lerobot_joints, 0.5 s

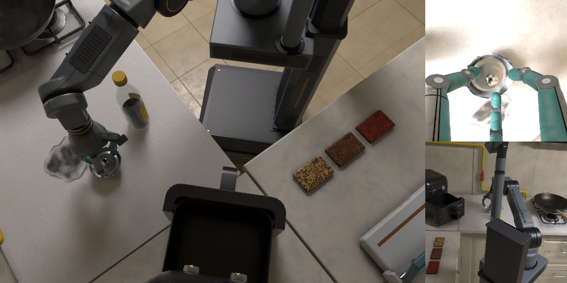R joints -57 62 50 -8 73 -28, 402 612 56, -9 21 -97, 51 85 13, 48, tips 0 -36 146, 26 15 146, -26 15 146. Torso joints 573. Camera 59 868 954, 6 -37 -93, -99 -15 -1
{"j1.pos": -56.8, "j2.pos": 61.6, "j3.pos": 49.7, "j4.pos": -7.6, "j5.pos": 73.0, "j6.pos": -28.5, "grip.pos": 34, "thumb_x.pos": 0.0, "thumb_y.pos": -36.5, "thumb_z.pos": 146.1, "index_x.pos": 25.7, "index_y.pos": 14.7, "index_z.pos": 145.5, "middle_x.pos": -26.1, "middle_y.pos": 15.2, "middle_z.pos": 145.9, "t1.pos": 573.1}

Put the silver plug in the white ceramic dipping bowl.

{"j1.pos": -56.4, "j2.pos": 58.1, "j3.pos": 46.3, "j4.pos": -11.3, "j5.pos": 81.5, "j6.pos": -30.2, "grip.pos": 35, "thumb_x.pos": 0.0, "thumb_y.pos": -32.8, "thumb_z.pos": 146.7, "index_x.pos": 28.4, "index_y.pos": 16.8, "index_z.pos": 146.8, "middle_x.pos": -28.7, "middle_y.pos": 16.7, "middle_z.pos": 147.2, "t1.pos": 573.2}
